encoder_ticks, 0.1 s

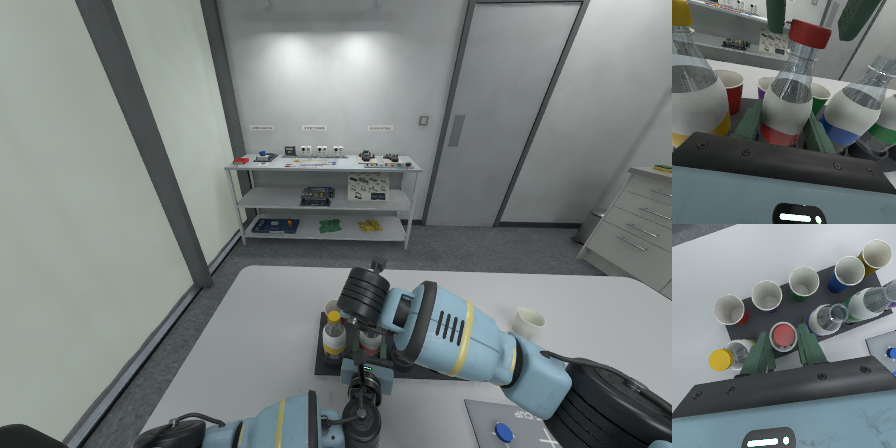R joints 89 5 -77 91 -145 99 71, 543 28 193, 53 -8 -84, 4 -99 13, 40. L joints 50 13 -72 92 -47 -70 -94, 549 28 92, 98 3 -18, 3 -100 -1, 52. Torso joints 454. Base. Camera 172 23 646, 84 22 -49, 25 -97 0
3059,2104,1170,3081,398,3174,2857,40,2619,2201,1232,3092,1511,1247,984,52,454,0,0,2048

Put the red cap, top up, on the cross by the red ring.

3077,2106,1140,3088,397,3167,3029,0,2619,2200,1231,3087,1507,1248,987,47,454,0,0,2048
